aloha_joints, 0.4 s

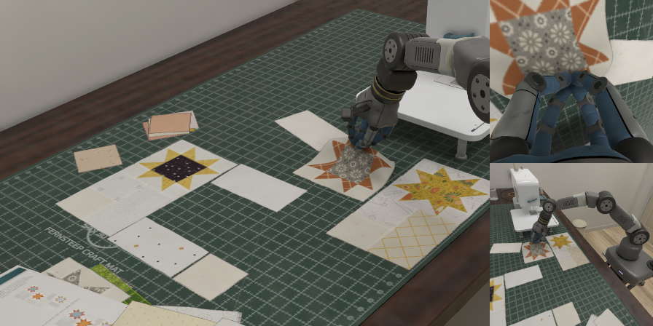R joints 27 47 59 12 51 21, 558 -228 51, 42 -3 -91, 53 -81 27, 3, tips 0 -9 123, 8 0 125, 0 8 124, -8 0 123. Torso joints 182. Camera -225 898 807, 60 -62 -50, -74 -67 -5
[0.467, 0.824, 1.034, 0.217, 0.890, 0.373, 0.03, 0.000, -0.009, 0.123, 0.008, 0.000, 0.125, 0.000, 0.008, 0.124, -0.008, 0.000, 0.123, 0.182]

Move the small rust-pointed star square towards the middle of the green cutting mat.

[0.493, 0.871, 1.075, 0.244, 0.807, 0.316, 0.00, 0.000, -0.004, 0.120, -0.005, 0.000, 0.119, 0.000, -0.003, 0.119, -0.001, 0.000, 0.119, 0.182]
